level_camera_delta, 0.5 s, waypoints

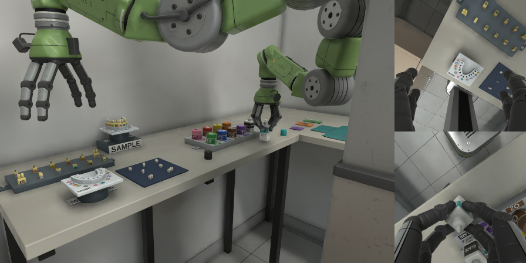R 260 244 1000, 0 100 0, -98 0 -20, 7, tips 19 -13 146, 18 10 146, -18 10 146, -18 -13 146. L -277 96 553, 1 100 0, 23 0 97, 126, tips 18 74 147, 18 -74 147, -18 -74 147, -18 74 147. Base. Camera 304, 0 26 97, 100 -1 0

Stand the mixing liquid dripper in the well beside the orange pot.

R489416516499502500493t500513494i500479490m500480490r500522490 L500500500500500500500 B500500500
